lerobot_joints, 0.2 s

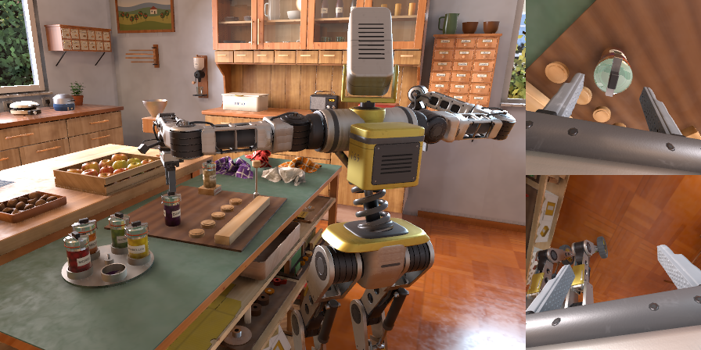R joints 9 87 10 128 -80 107 -140, 295 -360 228, 0 0 -100, 0 -100 0, 110. L joints 101 98 -100 95 88 -92 91, 316 553 150, 0 0 -100, 100 7 0, 74. Torso joints 405. Base. Camera -998 619 555, 92 -27 -28, -28 -96 1
{"right_j1.pos": 9.1, "right_j2.pos": 86.5, "right_j3.pos": 10.3, "right_j4.pos": 128.3, "right_j5.pos": -80.4, "right_j6.pos": 107.3, "right_j7.pos": -140.3, "right_grip.pos": 100, "left_j1.pos": 101.3, "left_j2.pos": 98.0, "left_j3.pos": -99.8, "left_j4.pos": 95.3, "left_j5.pos": 88.5, "left_j6.pos": -91.5, "left_j7.pos": 91.4, "left_grip.pos": 68, "t1.pos": 404.8, "forward.pos": 0.0, "left.pos": 0.0, "turn_left.pos": 0.0}

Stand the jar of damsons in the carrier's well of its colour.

{"right_j1.pos": 9.1, "right_j2.pos": 86.3, "right_j3.pos": 10.4, "right_j4.pos": 128.3, "right_j5.pos": -80.5, "right_j6.pos": 107.5, "right_j7.pos": -140.3, "right_grip.pos": 100, "left_j1.pos": 99.1, "left_j2.pos": 97.9, "left_j3.pos": -101.8, "left_j4.pos": 95.2, "left_j5.pos": 88.4, "left_j6.pos": -87.4, "left_j7.pos": 92.0, "left_grip.pos": 68, "t1.pos": 404.8, "forward.pos": 0.0, "left.pos": -0.1, "turn_left.pos": 0.0}
